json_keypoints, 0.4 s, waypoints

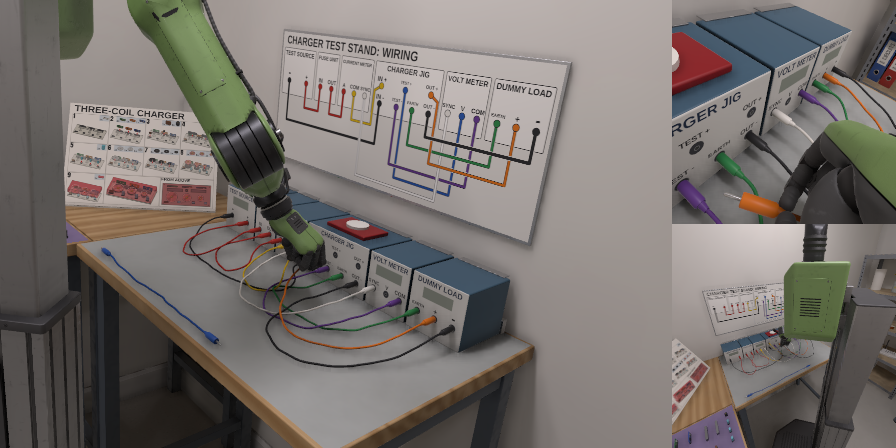R 264 -452 63, 33 -2 -95, -43 -89 -13, 0, tips 16 37 106, 19 52 108, 7 45 64, -10 43 56. Base. Camera -874 -533 536, 95 2 -31, 6 -99 11
{"arm": {"points": [225.2, -449.6, 176.5, 268.7, -442.7, 64.4, 260.1, -460.5, 61.8], "thumb": [16.4, 36.7, 106.0], "index": [19.2, 52.5, 108.0], "middle": [6.8, 44.5, 63.7], "ring": [-9.9, 42.8, 56.4]}, "base": [0.0, 0.0, 0.000]}

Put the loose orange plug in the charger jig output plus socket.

{"arm": {"points": [213.5, -483.7, 181.1, 248.8, -505.5, 68.0, 234.6, -519.6, 68.1], "thumb": [17.5, 40.8, 104.0], "index": [19.9, 48.5, 105.8], "middle": [6.8, 44.4, 64.8], "ring": [-9.9, 42.1, 57.3]}}
